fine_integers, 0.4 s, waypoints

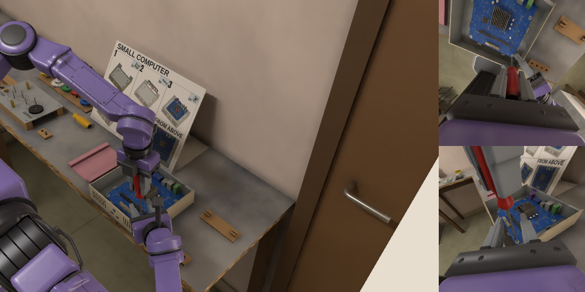R 414 -111 89, 39 87 -31, 91 -41 0, 36. L 414 -111 172, -1 0 -100, 25 -97 0, 24. Base. Camera -56 -701 974, 60 45 -66, 65 -75 8
41372,-11052,8910,-17885,-11512,-12987,3635,41358,-11083,17240,31165,3890,-94,2372,0,0,0

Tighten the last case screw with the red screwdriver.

41363,-11054,8908,-17886,-11513,-12987,3635,41366,-11261,16947,31373,1636,-102,1171,22,-1,0
